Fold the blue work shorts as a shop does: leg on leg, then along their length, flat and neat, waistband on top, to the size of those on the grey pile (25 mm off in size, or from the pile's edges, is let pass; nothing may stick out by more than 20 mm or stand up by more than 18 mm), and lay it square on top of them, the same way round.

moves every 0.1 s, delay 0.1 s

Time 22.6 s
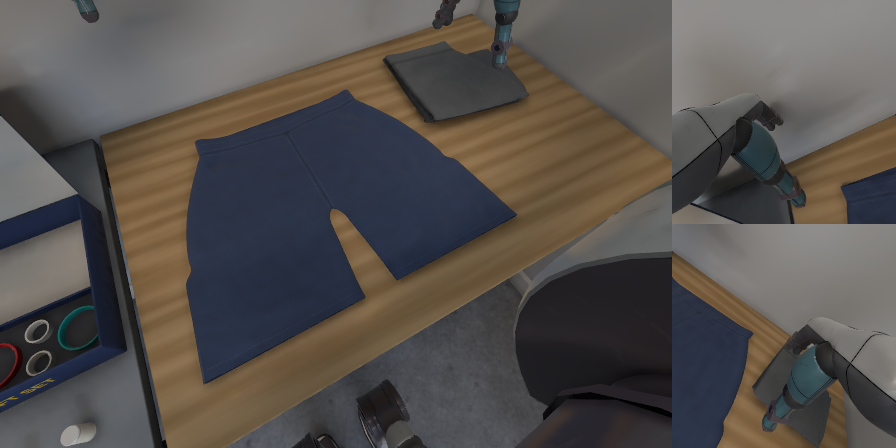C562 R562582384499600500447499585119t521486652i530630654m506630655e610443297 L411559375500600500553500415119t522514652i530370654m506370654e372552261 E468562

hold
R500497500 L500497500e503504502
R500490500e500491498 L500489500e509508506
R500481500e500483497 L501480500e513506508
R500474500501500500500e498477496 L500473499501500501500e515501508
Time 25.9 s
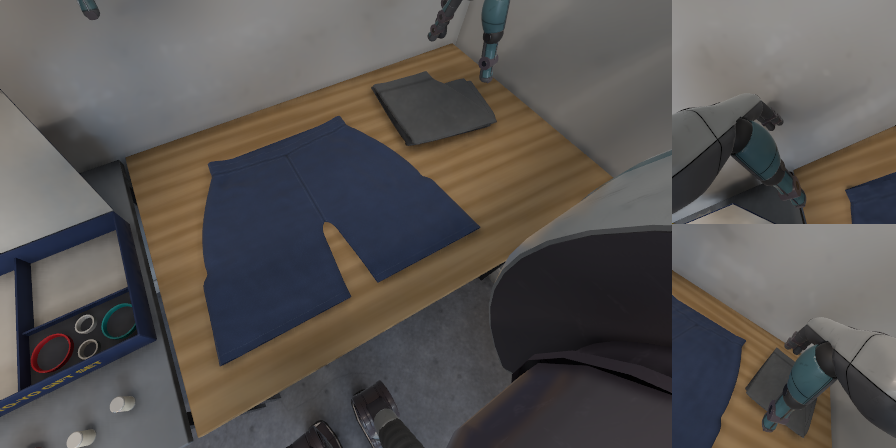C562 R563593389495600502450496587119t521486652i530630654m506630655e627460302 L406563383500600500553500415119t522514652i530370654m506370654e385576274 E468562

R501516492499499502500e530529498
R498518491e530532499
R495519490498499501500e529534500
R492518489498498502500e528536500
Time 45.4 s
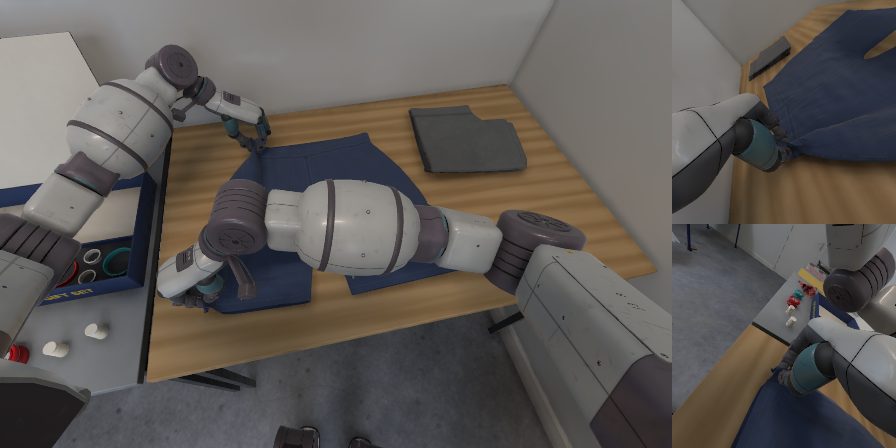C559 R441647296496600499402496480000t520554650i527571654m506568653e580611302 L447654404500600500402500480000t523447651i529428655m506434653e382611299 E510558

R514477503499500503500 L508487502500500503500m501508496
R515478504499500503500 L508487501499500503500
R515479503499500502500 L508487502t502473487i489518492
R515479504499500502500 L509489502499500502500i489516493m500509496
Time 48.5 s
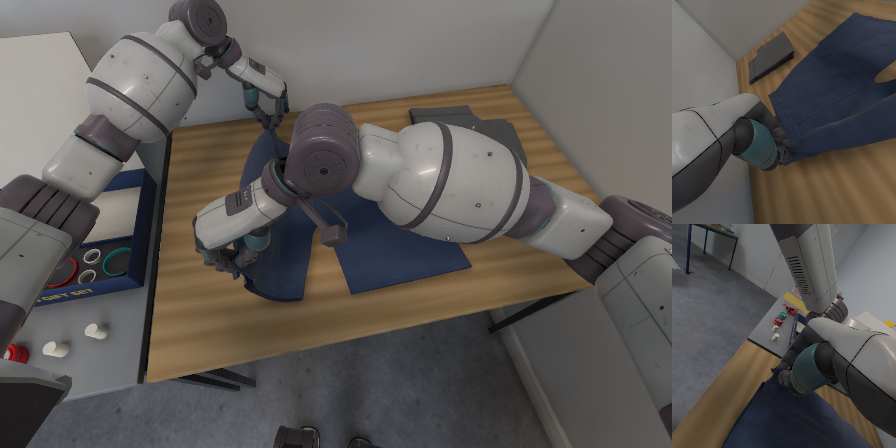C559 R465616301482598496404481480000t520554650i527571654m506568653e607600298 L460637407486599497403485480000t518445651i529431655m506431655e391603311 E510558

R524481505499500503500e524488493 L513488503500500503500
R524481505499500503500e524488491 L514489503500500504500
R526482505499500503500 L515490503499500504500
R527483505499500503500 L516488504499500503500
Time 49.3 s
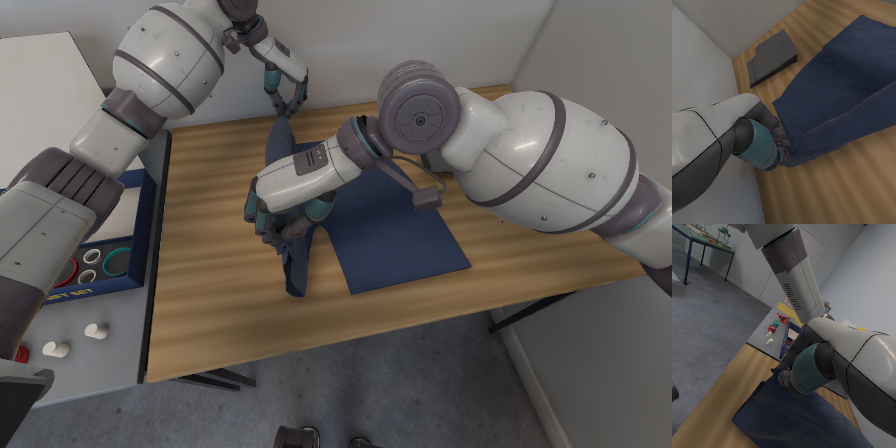C559 R484603305474596495405474481000t520554650i527571654m506568653e625594288 L471629409477597495405477480000t518445651i529431655m506431655e399599319 E510558

R532491506499500503500 L518494504499500504500
R532493506499500503500 L519495504499500503500
R532495506499500503500e524494477 L519496504499500503500
R533498507499500503500e523494476 L519499504500500503500
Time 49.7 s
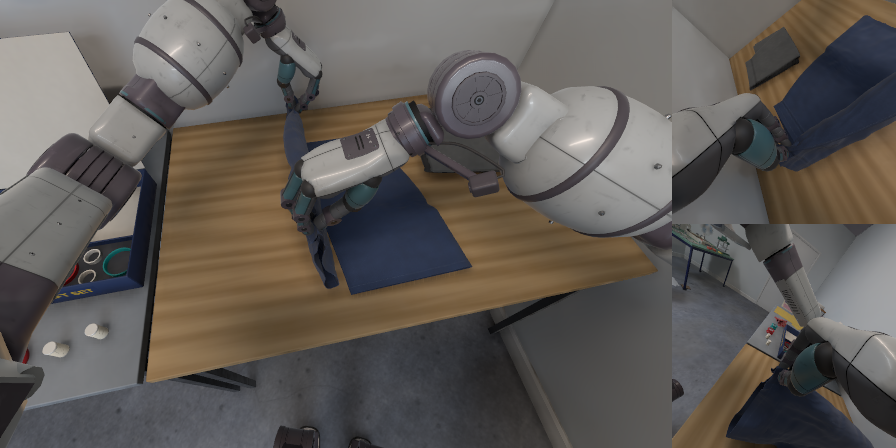C559 R497599308470595494407469481000t520554650i527571654m506568653e634592279 L478626410473596494406472480000t518445651i529431655m506431655e406597324 E510558

R533499507i502477490e521495475 L519499505500500503500
R533501506500500502500e519497474 L520500504500500503500
R533503506499500503500e518498474 L519501504500500504500
R533506506499500503500e517499474 L519504504499500504500
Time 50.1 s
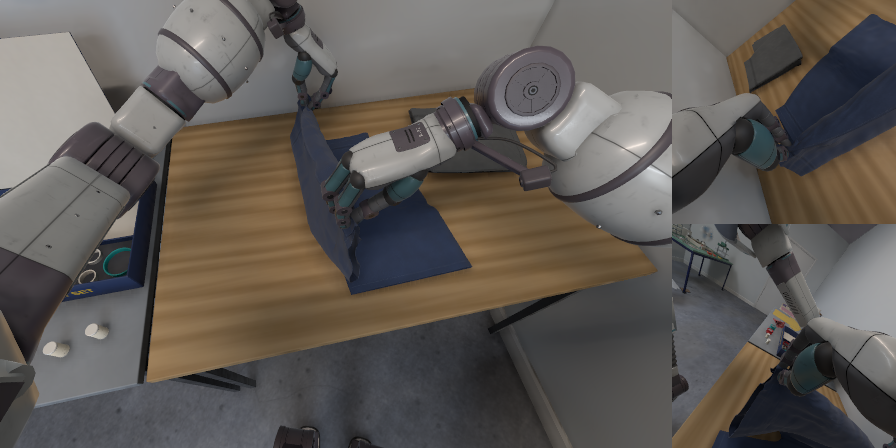C559 R512599311465594493408465481000t521554650i529571654m506568653e646590266 L487626412468594493408467480000t518445651i529431655m506431655e415595329 E510558

R532507507499500503500e515498475 L519504504499500503500
R531510506500500503500i500477490 L519505504500500503500
R531513506499500502500 L517507504500500503500
R530514505499500502500 L518508504500501503500
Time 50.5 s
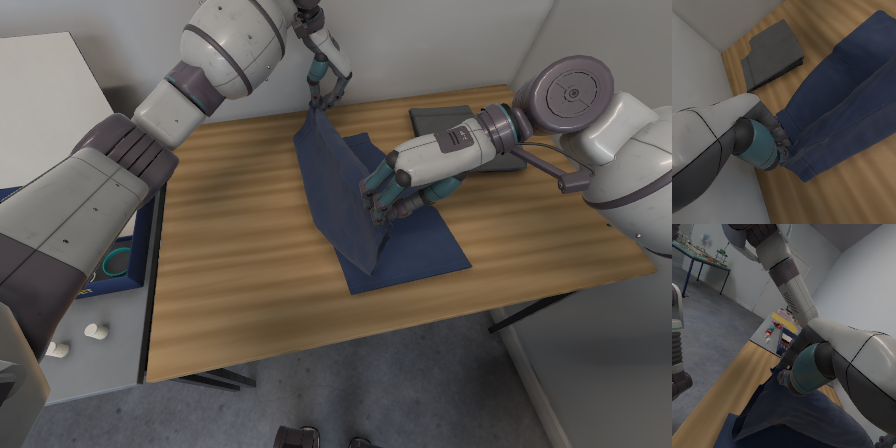C559 R525603314461592492410460482000t521554651i529571654m506568653e651590255 L494628414463593492409462481000t518445651i529431655m506431655e423593332 E510558

R529516506499500503500 L517510504500501504500
R527518505500500503500 L516511504500500504500
R526520505500500502500 L515511503500500503500
R524520504500500502500e506499484 L514511503500500503500
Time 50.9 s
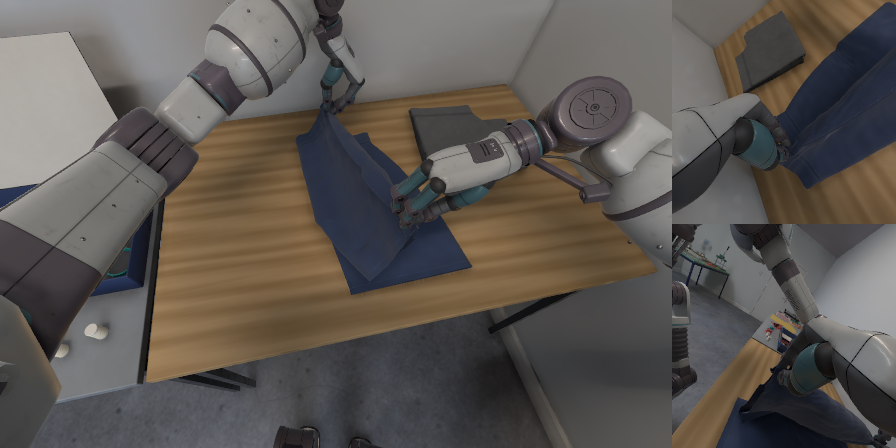C559 R536610316457590491412456482000t521554651i529571654m506568653e654591247 L501632415459591491411458481000t518445651i529431655m506431655e430593334 E510558

R522521504499500502500e505500486 L513512503500500503500
R520520504499500502500e504501488 L512512503500500503500
R518519503499500502500 L510511502500500503500
R516516503500500502500 L509509502
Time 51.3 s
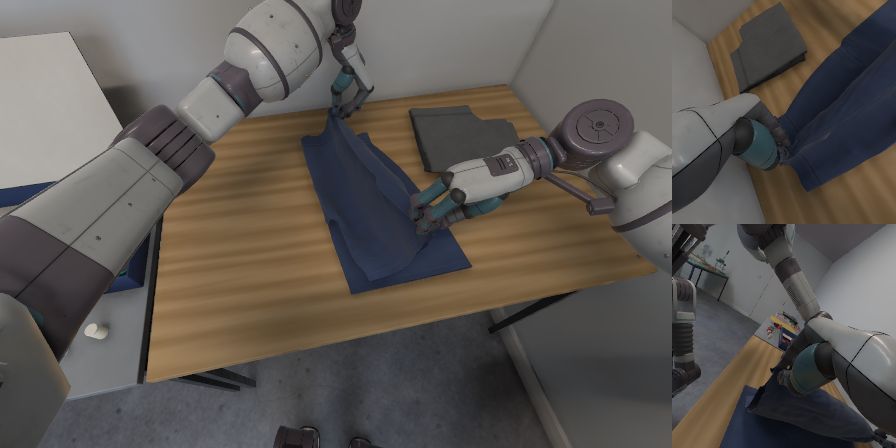C559 R544618318454588490414453482000t521554651i529571654m506568653e656591241 L506637416455589491413454481000t518445651i529431655m506431655e437592335 E510558

R513513502 L507508502500500502500
R510512501500500501500 L505507502
R506507501 L503504501
L502501500500501500500
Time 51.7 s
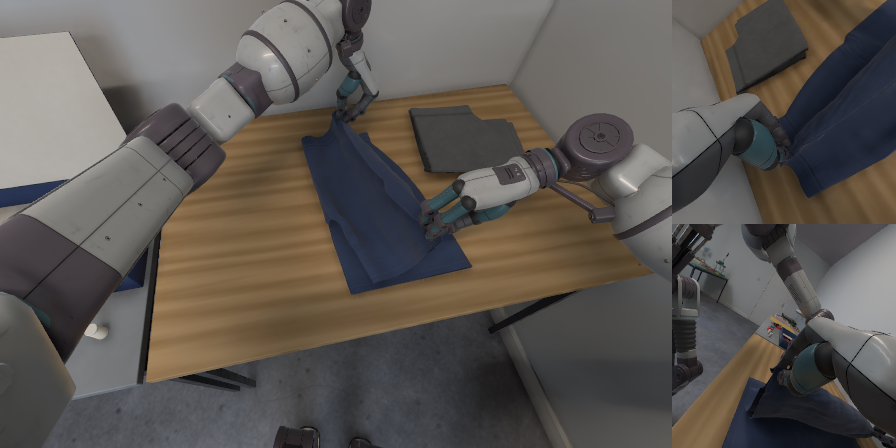C559 R548623319452587490415451482000t521554651i529571654m506568653e656593239 L508640416453588490414452482000t518445651i529431655m506431655e440592335 E510558

R500499500 L500500500
hold
hold
hold
hold
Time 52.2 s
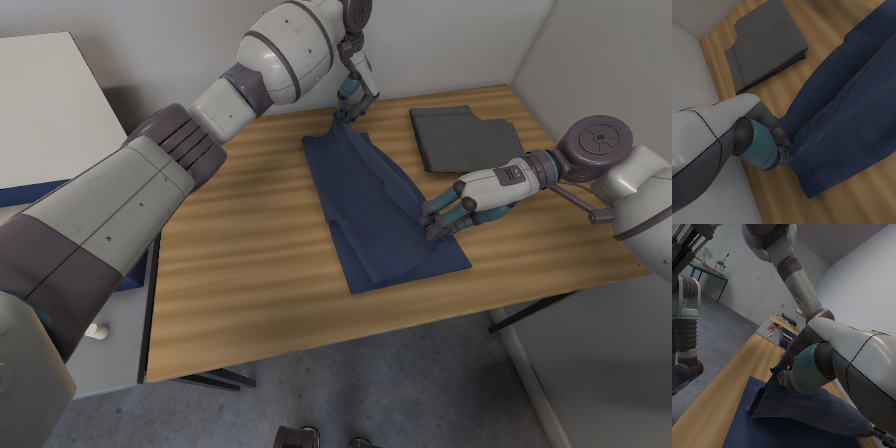C559 R548623319452587490414451482000t521554651i529571654m506568653e656593239 L508640416453588491414452482000t518445651i529431655m506431655e440592335 E510558

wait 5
R496495499500500499500 L498497500500500499500
R492490498 L495495499
R488486497500500498500 L493492499501500498500
R485485497 L492492498
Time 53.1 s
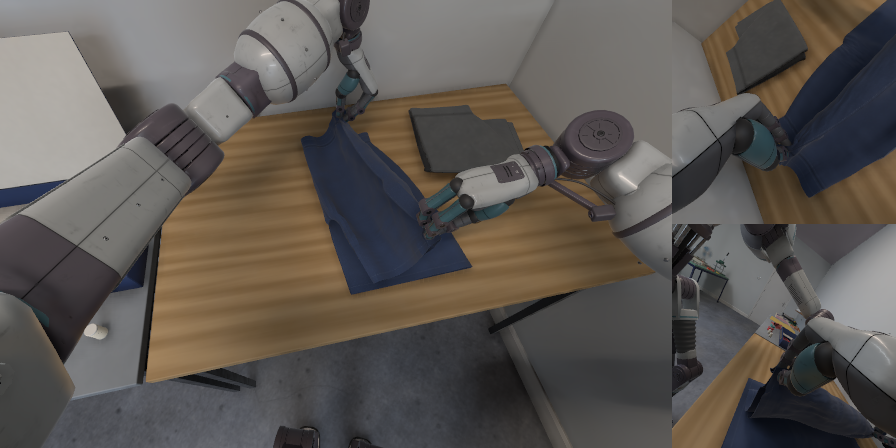C559 R546620318454588490414453482000t521554651i529571654m506568653e656592240 L507638416455589491413454482000t518445651i529431655m506431655e438592335 E510558

R483482496500500499500 L491492499500500498500
R482482496501500499500 L490492498
R480482496501500499500e498495512 L489491498500500498500
R477481495500500499500 L488490497
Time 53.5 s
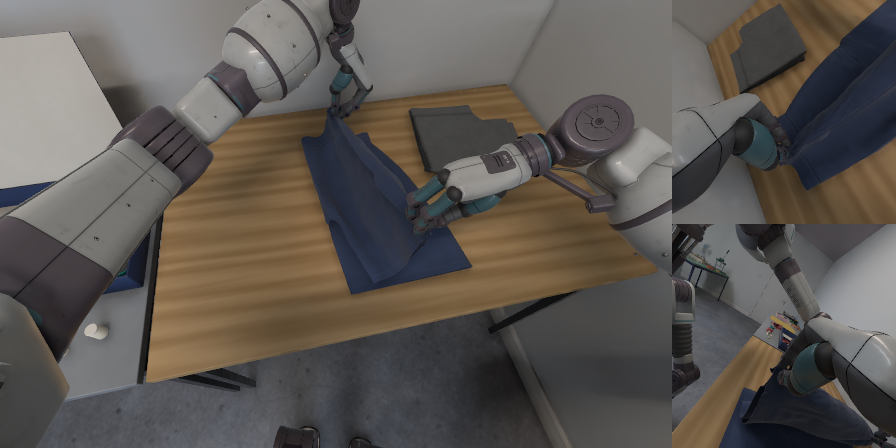C559 R538613317456589491413455482000t521554651i529571654m506568653e655591245 L503634415457590491412456482000t518445651i529431655m506431655e433593334 E510558

R475480495500500498500 L486491497500500498500
R473480495 L487491497
R472481495501500499500 L486491498500500498500e484497498
R471483494500500499500 L485491498
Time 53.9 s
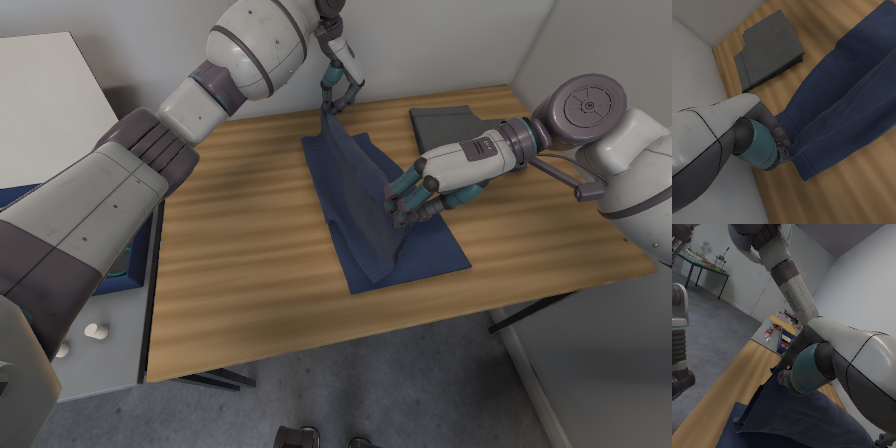C559 R528605315458590491412457482000t521554651i529571654m506568653e652591252 L498631414459591492411458482000t518445651i529431655m506431655e428593333 E510558

R470485493500500498500 L484493497501500498500
R469488493 L485494496
R469490494501500499500 L485494497500500498500
R470491494501500499500e488499523 L485495497500500498500
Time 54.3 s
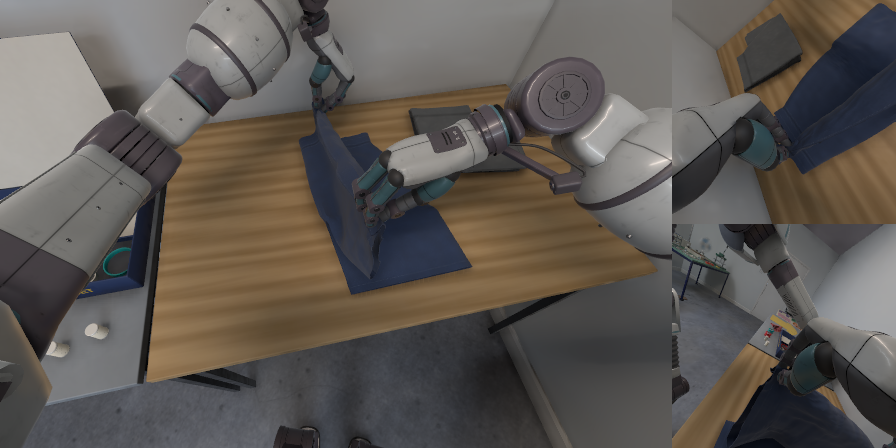C559 R516600312461591491410460482000t521554651i529571654m506568653e647592261 L492628413462592493410461481000t518445651i529431655m506431655e421593331 E510558

R472494494500500498500 L485497497500500498500
R474496494 L486498497
R475499495501500499500 L487497498500500499500
R478500495 L489498498500500499500
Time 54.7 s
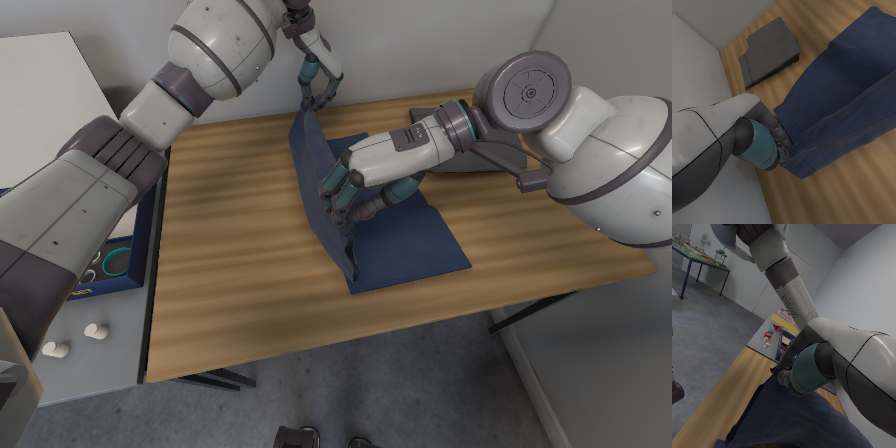C559 R506598310463592492409462481000t521554651i529571654m506568653e644591268 L487627412463593493409463481000t518445651i529431655m506431655e417594330 E510558

R481501496 L490499498
R484501497500500500500 L492500499500500499500
R494504499
R504507500 L501501501
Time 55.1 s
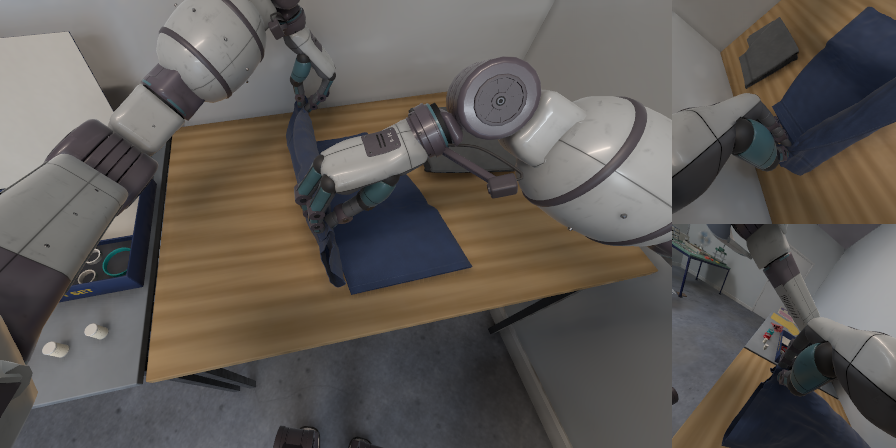C559 R499599309464593492409463481000t521554651i529571654m506568653e638593274 L483627411465593493408464481000t518445651i529431655m506431655e413594328 E510558

R512509501500500500500 L505502501
R515509502 L507502501
R517509503 L508502501500500501500
R519509504500500501500 L508503502
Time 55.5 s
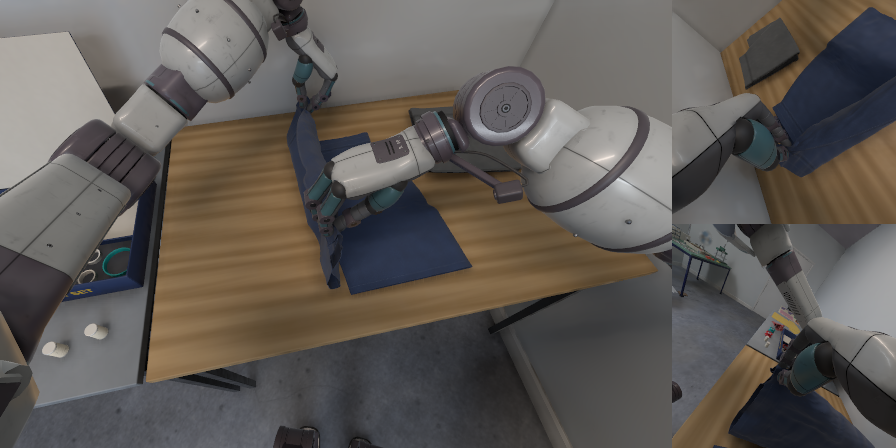C559 R504603309463593492409463481000t521554651i529571654m506568653e641594269 L485628412465593493409464481000t518445651i529431655m506431655e414594329 E510558

R520508504e513497482 L508504502500500501500
R521508504500500501500e512497483 L509504502500500502500
R520506504500500501500e511497485 L510503502
R518506504499500501500 L509504501500500501500
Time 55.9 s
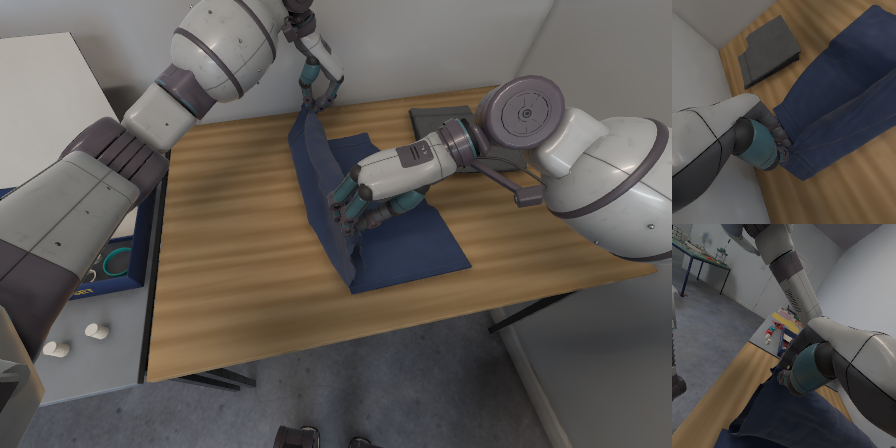C559 R512606311462592492410461481000t521554651i529571654m506568653e646593262 L489629413463593492409462481000t518445651i529431655m506431655e418594330 E510558

R515504504 L507502502500500501500
R512503503500500501500 L506502502
R507501501
R503500500500500500500
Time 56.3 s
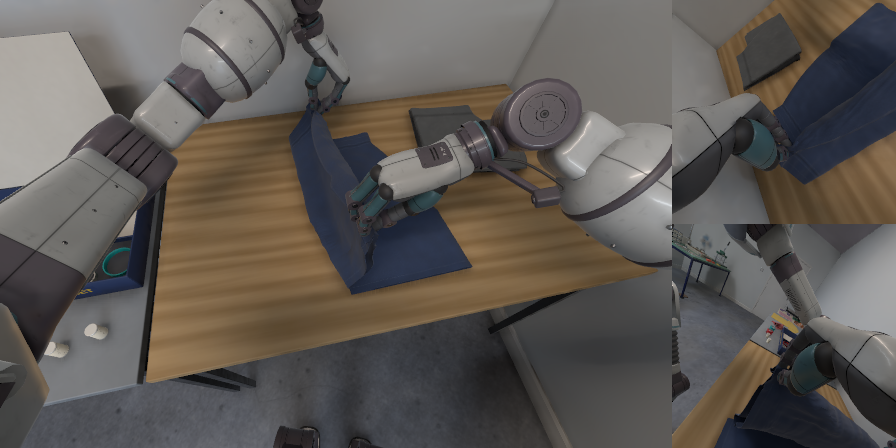C559 R517607312460591492411459481000t521554651i529571654m506568653e648593259 L491630413462592492410461481000t518445651i529431655m506431655e420594331 E510558

L500500500
hold
hold
hold
hold
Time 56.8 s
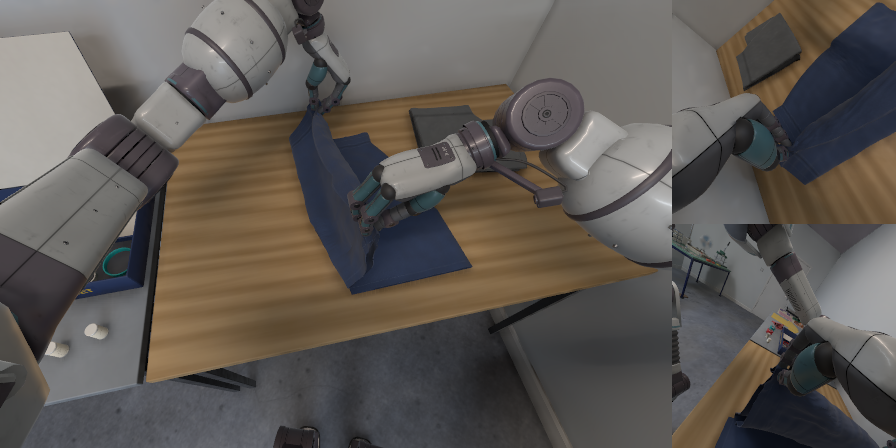C559 R517607312461592492410460481000t521554651i529571654m506568653e648593258 L491630413462592492410461481000t518445651i529431655m506431655e421594331 E510558

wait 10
R504503500500500501500 L503501500500500501500
R508507501 L505502501500500502500
R511509501499500502500 L508504501500500502500
R512509502 L508504501499500502500
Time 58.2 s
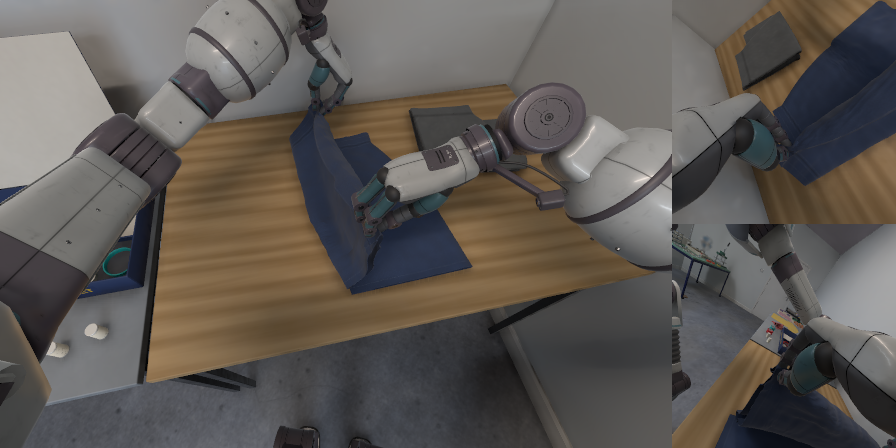C559 R520609313459591491411458481000t521554651i529571654m506568653e649594256 L493631413460591492410460481000t518445651i529431655m506431655e423594331 E510558

R513510503500500502500 L508505501499500503500
R513512503500500502500 L508505502500500503500
R514513502 L510506502500500503500
R516514502500500502500 L510506502500500503500
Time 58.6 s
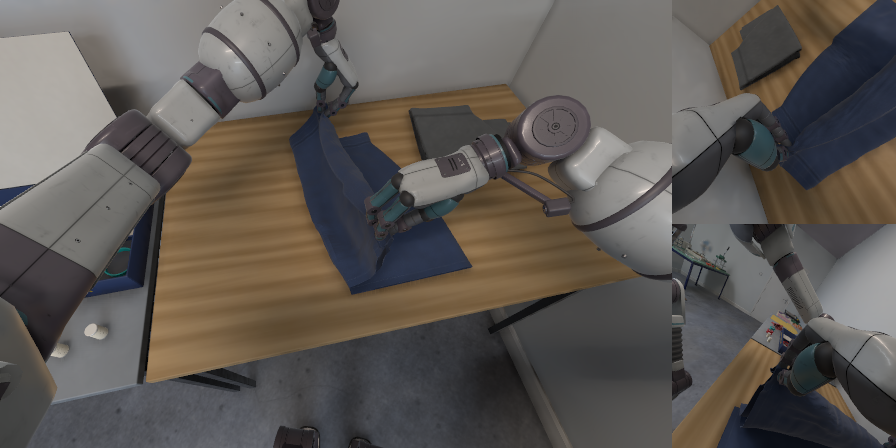C559 R524613314457590491412456482000t521554651i529571654m506568653e650595252 L496633414457590491412456482000t518445651i529431655m506431655e426593332 E510558

R517514503e506499487 L510506502500500503500
R517515503499500502500e505499488 L510507502499500503500
R517516503 L510507502499500503500
R517518503499500502500 L510508502500500504500
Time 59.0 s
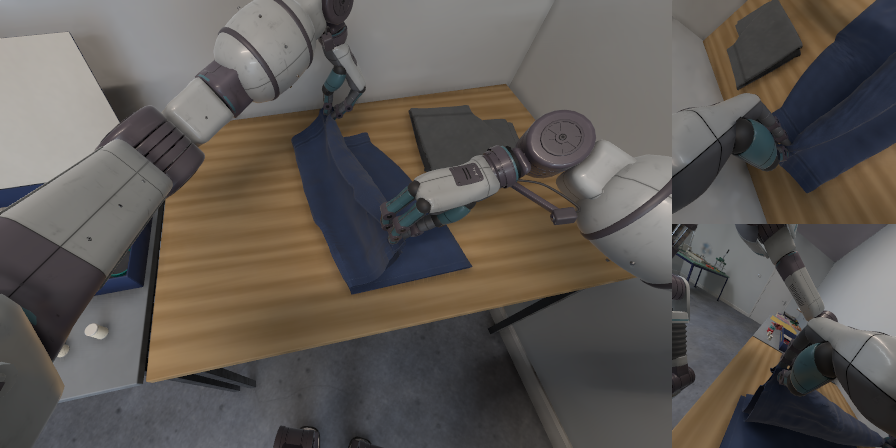C559 R532620315454588490414453482000t521554651i529571654m506568653e653595246 L500636415453588490414452482000t518445651i529431655m506431655e433592334 E510558

R518518503 L511509501500500504500
R519518503500500502500 L511509502500500504500
R519518503500500502500 L511509502499500504500
R519519503499500502500 L511510502499501504500
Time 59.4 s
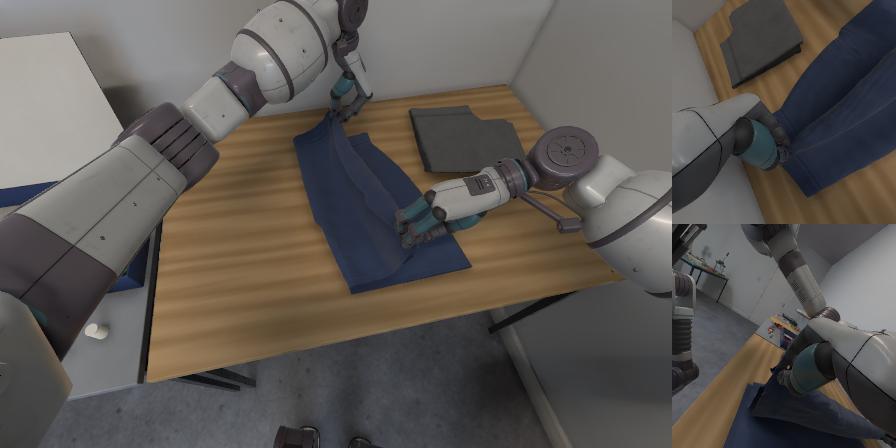C559 R539628316451587490415450482000t521554651i529571654m506568653e653597241 L504640415448585489417447482000t518445651i529431655m506431655e439591335 E510558

R519519504499501502500 L511511502499501504500
R519519504499501503500 L511512502500500504500
R519519503500500503500e501502493 L510512502500500504500
R519519503500500502500e501501494 L510511502499500504500
